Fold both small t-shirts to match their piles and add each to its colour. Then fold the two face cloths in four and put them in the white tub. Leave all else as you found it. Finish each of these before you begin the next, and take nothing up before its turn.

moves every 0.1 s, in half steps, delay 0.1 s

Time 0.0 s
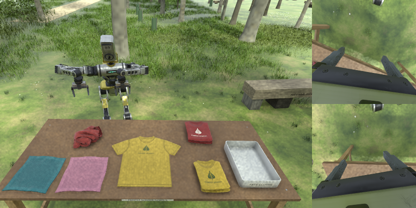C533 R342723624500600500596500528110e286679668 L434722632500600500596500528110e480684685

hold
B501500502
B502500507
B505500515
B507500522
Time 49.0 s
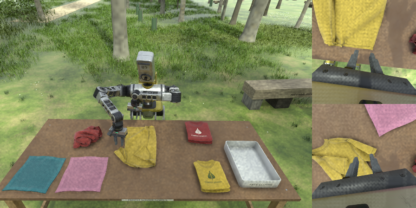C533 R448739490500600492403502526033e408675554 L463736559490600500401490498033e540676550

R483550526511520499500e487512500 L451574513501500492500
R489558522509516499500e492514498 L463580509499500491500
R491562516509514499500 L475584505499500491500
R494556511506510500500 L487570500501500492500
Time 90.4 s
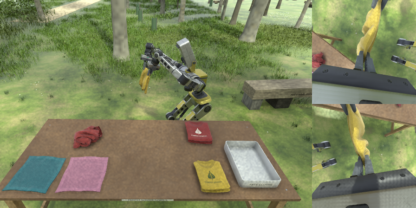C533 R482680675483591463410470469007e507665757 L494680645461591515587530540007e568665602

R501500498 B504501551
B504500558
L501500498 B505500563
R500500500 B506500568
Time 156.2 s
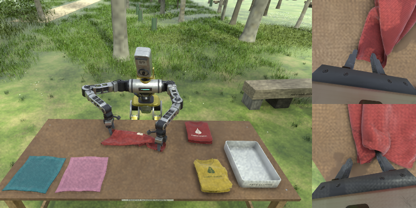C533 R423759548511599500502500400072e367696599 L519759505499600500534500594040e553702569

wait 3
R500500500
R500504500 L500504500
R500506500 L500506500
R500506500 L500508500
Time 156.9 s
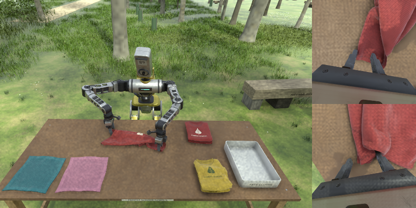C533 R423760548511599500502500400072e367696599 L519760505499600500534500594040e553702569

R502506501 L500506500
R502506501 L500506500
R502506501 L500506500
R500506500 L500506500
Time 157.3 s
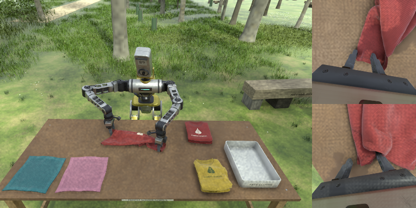C533 R424761548511599500502500400072e367697599 L519761505499600500534500594040e553703569

R500506500500500500489 L500504500498500499492
L500504500
L501506498
R501502498 L501508498500500500503
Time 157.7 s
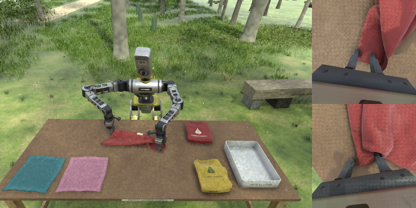C533 R424762549511599500502500400061e367697599 L519762505500600500534500594033e553703569

R501504498500500500489 L500506500500500500497
hold
hold
R500504500 L501508498
R500504500500500500490 L501508498500500500494
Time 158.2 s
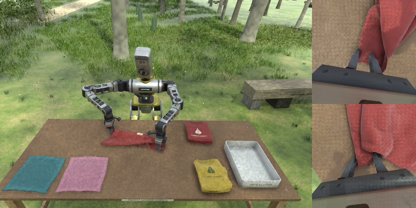C533 R424762548511599500502500400050e367697599 L519762505500600500534500594030e553703569

R500506500
R501506498500500500497
hold
R501506498500500500490 L500508500500500500495
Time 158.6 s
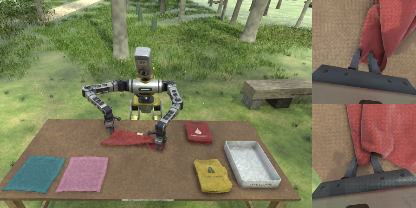C533 R424762549511599500502500400037e368697599 L519762505500600500534500594024e553703569

hold
R501508498500500500497
hold
R500506500500500500490 L501506498500500500496
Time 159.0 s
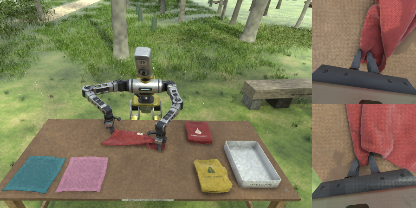C533 R424762548510599500502500400026e368697599 L519762505500600500534500594019e553703569

hold
R499506497500500500497 L499508497
hold
R501506498500500500493 L501508498500500500492
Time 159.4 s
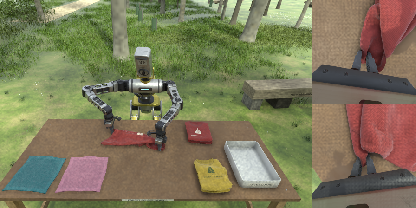C533 R424762549510599500502500400014e368697599 L519762505500600500534500594015e552703569

R501506498500500500493 L500508500500500500492
hold
hold
hold
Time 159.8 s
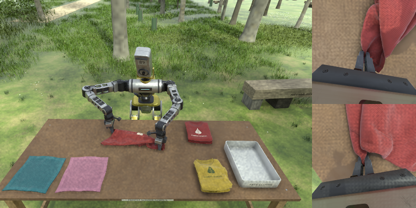C533 R424762548510599500502500400007e368697599 L519762505500600500534500594005e553703569

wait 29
L501510498
hold
L500508500
hold
hold
hold
hold
hold
hold
hold
hold
hold
hold
hold
hold
hold
hold
hold
hold
hold
hold
hold
hold
hold
hold
R503490499501500498500 L505494504501498503500
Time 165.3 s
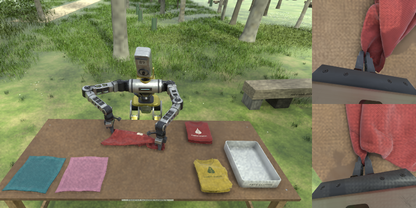C533 R424762548510599500502500400007e368697599 L519762505500600500534500594005e553703569

R505470497499500496500 L511476510501494504500
R508446496498500493500 L517450518499490508495
R511434497501500492500 L520434523501488511500
R511430497501500492500 L522430524501488511500
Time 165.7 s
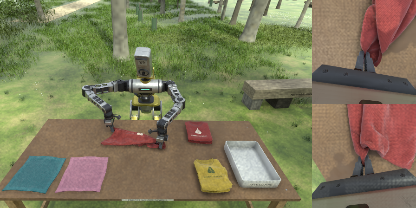C533 R425755548514599500502500400007e367695600 L522755508496600500529502596004e562699571

R511430497501498492500 L523430526501488509500
R511428499501500492500 L520428528501488511500
R511430499501500492500 L520430528503490511500
R511430499501500492500 L520432528503490511500
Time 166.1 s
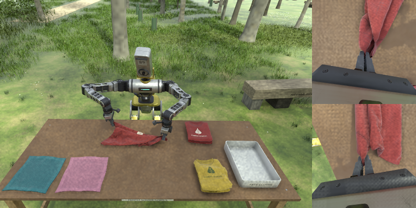C533 R428739548520598500502500400007e368691600 L526740513488599500520503598004e572694575

R510432501499500489500e503476503 L520432530501490511500
R510432501497500489500 L520432530498490512500
R510432501497500491500 L519432532498492512500
R510432501497500491500 L519432532498492512500
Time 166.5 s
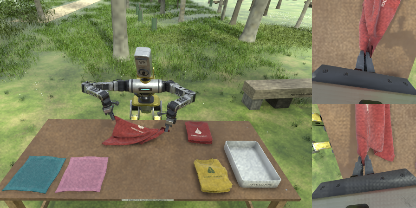C533 R430724548527596499502498400007e368687601 L531725519480598498513504599004e580689580

R512432502495500490500 L518434533496490511500
R510434503493502489500 L517432533496490513500
R510434503494502487500 L517432533496492513500
R508434502494502487500 L517432533494492513500
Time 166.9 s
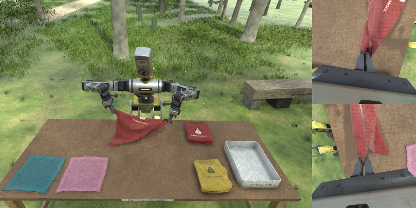C533 R432710548534594495501494400007e368684602 L535710526471596494506508599004e587685586

R508432501493500489500 L517434533494492513500
R508432502493500489500e504478506 L516432535496494513500
R507432504494500487500 L515432532496496513500
R503432503494502487500 L514432534496496513500e518480527
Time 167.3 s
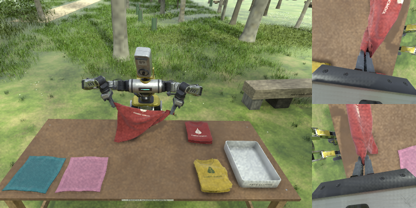C533 R434694549543590490500488401007e369680602 L539694534461592488500513599004e593683592

R503432503494502487500 L512430533494496513500
R503430505494500487500 L513430532494496513500
R501430504496500488500 L513430532496498513500
R500430506496500488500 L511430531496498513500
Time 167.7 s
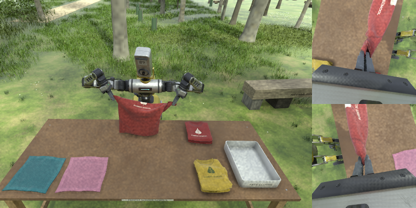C533 R434679550551585486498484401007e371676602 L541679541453587484496517599004e595679597

R501430509496502488500 L510428533495498515500
R501428511494502487500 L511428531495498515500
R501428509494500487500 L511428531496498513500
R501430511496500488500e513472504 L508428532496498513500
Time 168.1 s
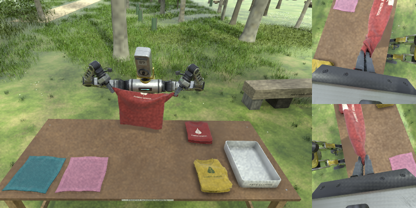C533 R434663552558579482496481402007e373672602 L544664548445581480493519598004e596675600

R500428513496500488500 L508428532496498513500
R500428513494500487500 L508428532493498515500
R500432513494500487500 L507430530494498513500e495472515
R501444511497500491500 L505444523496500511500e494476513
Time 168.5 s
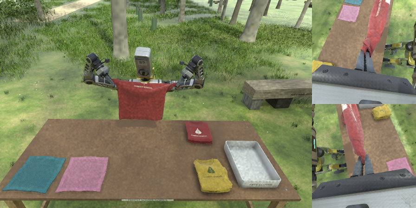C533 R434648554565573479494477403007e376666603 L546649555437574476490522597004e595669603

R499460508498502493500 L503462516498500508500
R499480502 L502482507
R500494500498500499500 L501492503499500502500
hold
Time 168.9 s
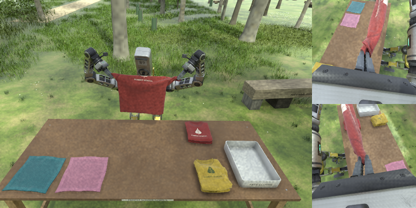C533 R434643555567571478493477403007e378664603 L546643557435572476489523597003e594667604

hold
hold
hold
hold
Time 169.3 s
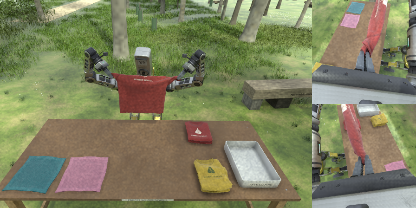C533 R434643555567571478493476403007e378664603 L546643557434571476489523597003e594667604

R503508516 L503510518
R505520535502500501500 L505520535
R510532554504498501500 L510530554503500499500
R511540563506498502500 L510540564505502497500
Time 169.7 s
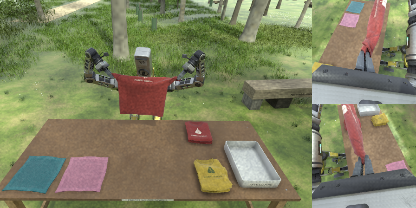C533 R435646560567571478493477403007e374667605 L547646562434571476489523597003e599671607

R512548567508498502500 L511548569507502498500
R512550567507498504500e468528534 L514552568507502498500
R511554563507498504500 L513556563508502496500
R512558561507498504500 L511558563508502496500
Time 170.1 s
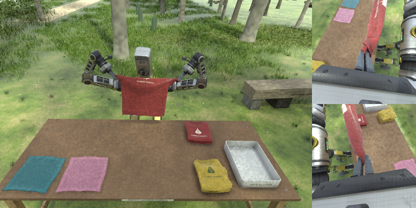C533 R438658576565574483495482402007e367674612 L550658578436574480491518598004e607680616

R510562558509498505500 L510560560508502496500
R508562558509496505500 L509562556510504495500
R507564555509496505500 L510564554510504495500
R507568549510496508500 L509568549511504493500
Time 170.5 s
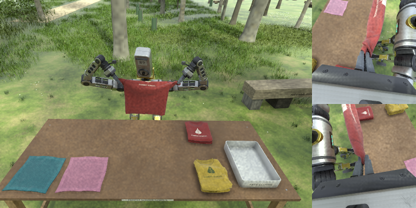C533 R441671588563577489498488401007e362681618 L552671590438577486493512599003e613689627

R508572539510496508500 L510572539511502493500
R509576524510498508500 L510576522509502492500
R507572492508498509500 L507572492507502492500
R507562460505498510500e501504492 L509564461507502492500
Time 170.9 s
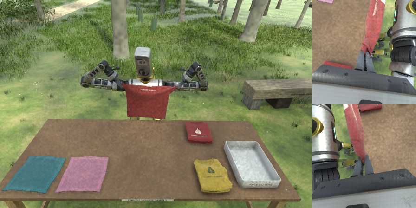C533 R443687592558581495500494400007e360687620 L554687595442581492496507600003e615696636

R505554439504498508500 L509554440505502491500
R505550434502500507500 L507548433502500492500
R503550434502500507500 L503548432502500492500
R503552434502500507500 L503552434502500494500e494494473
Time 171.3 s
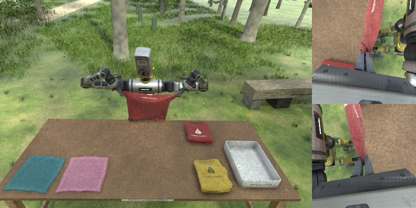C533 R443697581554584498501497400007e361686615 L555697583446584495497504600003e615697631

R502552435502500507500 L502554435502500494500
R502552435503500505500 L504552436502500494500
R502554435501500504500 L502554435502500494500
R502554435501500504500 L502554435502500494500
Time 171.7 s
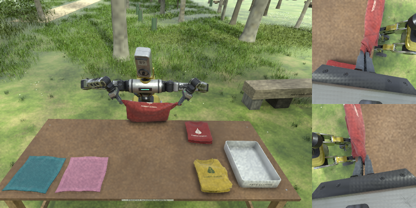C533 R444708567550586500502499400006e364687608 L555708569450586497498502600003e613696625

R502552437500500506500 L502554437502500494500
R502552437502500507500e520498464 L502552437502500494500
R502552437e522498465 L502552437500498494500
R502554437501500504500 L504554436500498494500
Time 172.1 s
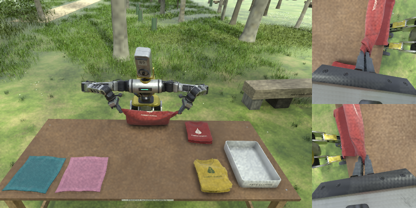C533 R444720553546589501502500400006e368688600 L555720555453588499498500600003e610697616

R502556437500500506500 L504556438499500496500
R502554437498500506500 L502556437499500496500
R502556437498500506500 L502556437500500494500
R501556439 L502556437500500494500
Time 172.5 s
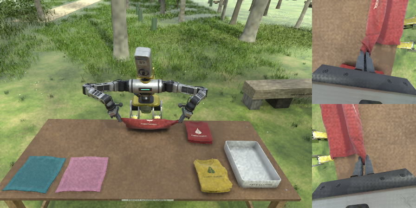C533 R444733538542591501502500400006e374690592 L556733540457590499498500600003e606699606

R503556440501502504500 L503556440500500494500e474504458
R501558439500502506500 L502556442499498496500
R501558439498500506500 L503556440499498496500
R501556439498500506500 L504558438500500494500
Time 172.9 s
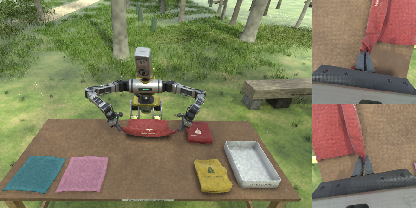C533 R445744527539592501502501400006e381695583 L556744529460592499498500600003e600701596

R501556439498500506500e547514461 L502556437500500494500
R503554440500500506500 L500554441500500494500
R501542452498500506500 L501544452500500494500
R500530466499500504500 L502530467
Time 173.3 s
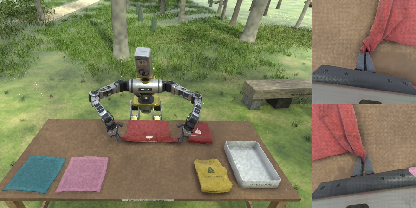C533 R445756514536593502502501400006e391698576 L556756516464593500498500600003e590705586

R499514483 L501512484499498497500
R502504494
hold
L500500500
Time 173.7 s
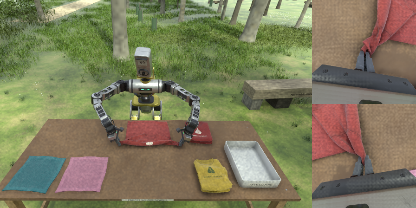C533 R445759511535594501502500400006e393699574 L557758513466594499497500600003e589706585

hold
L500500500
hold
R500500500500500500509 L500500500500502500512
R498500499
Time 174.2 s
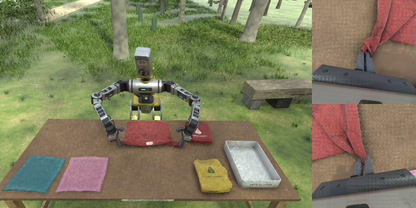C533 R445759511535594501502500400015e393699574 L557759513466594499498501600015e588706585

R498498499500500500529 L502500501502500501528
R498498499 L504498501
R494488500499502502507 L508488502500500500507
R485466501499502504500 L516464503501500498500
